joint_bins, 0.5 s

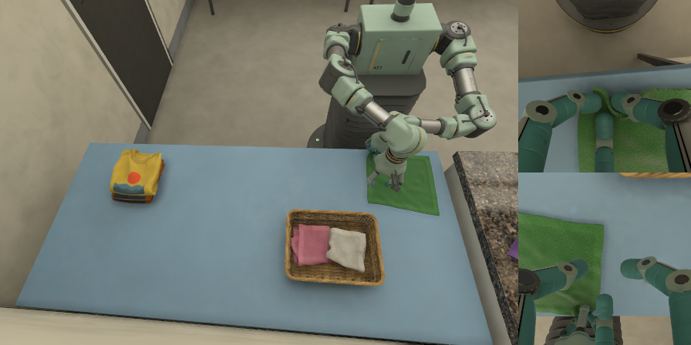R joints 110 11 -113 61 -95 102 -47, 609 -85 964, 0 0 -100, -51 -86 0, 37, tips 0 -27 146, 22 13 146, -23 13 146. L joints 79 9 -85 99 -130 117 165, 399 -35 822, -17 0 -99, -41 91 7, 13, tips 0 16 145, 11 -6 144, -12 -7 145. Torso joints 280. Base. Camera 1088 -409 1835, -49 -10 -87, -8 99 -7

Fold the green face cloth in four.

128 128 128 128 128 128 128 67 128 128 128 128 128 128 128 128 128 134 128 130 131 131 131 126 68 128 130 129 128 128 128 128 128 128 128 128 128 128
